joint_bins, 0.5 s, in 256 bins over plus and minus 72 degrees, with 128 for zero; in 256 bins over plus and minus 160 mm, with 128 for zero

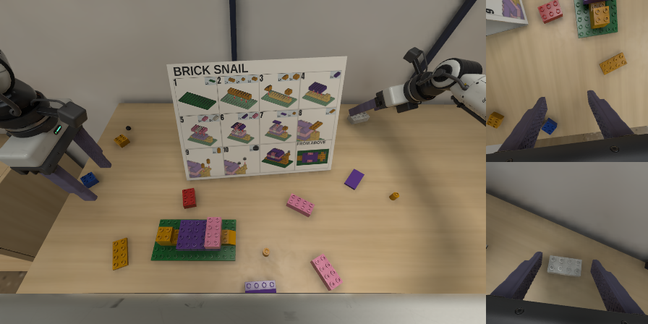R joints 65 47 -66 54 -97 51 -17, 697 -410 53, 55 17 -82, 29 -96 0, 85. L joints 111 70 -115 120 -86 83 -42, 380 320 129, 0 0 -100, -100 0 0, 71. Torso joints 323. Base. Head 0 54. Camera 143 0 522, 58 0 -81, 0 -100 0

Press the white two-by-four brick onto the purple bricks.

126 125 128 124 128 125 126 170 128 128 128 128 128 128 128 142 128 128 128 128 128 128
